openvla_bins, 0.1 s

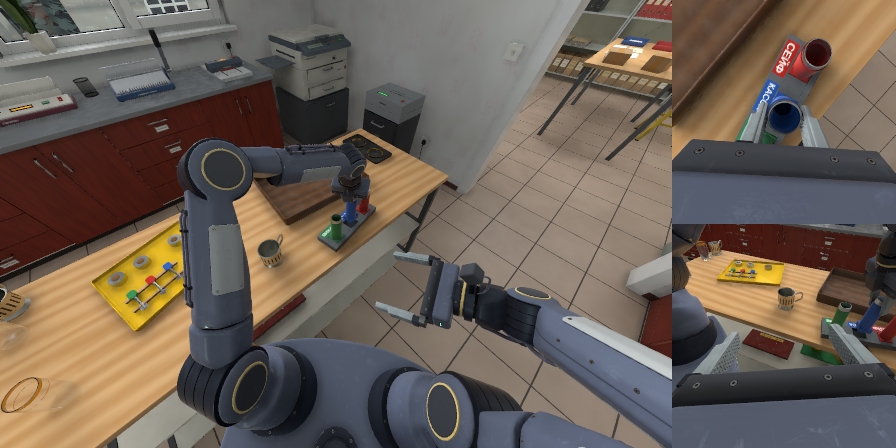R 118 119 475, -82 -11 56, 42 -77 47, 110. L 54 -82 770, 9 33 94, 97 20 -17, 38. Base. Camera 686, 0 -63 -78

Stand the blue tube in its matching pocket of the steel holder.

128 128 128 128 128 128 255 128 131 131 128 129 129 66 128 128 128
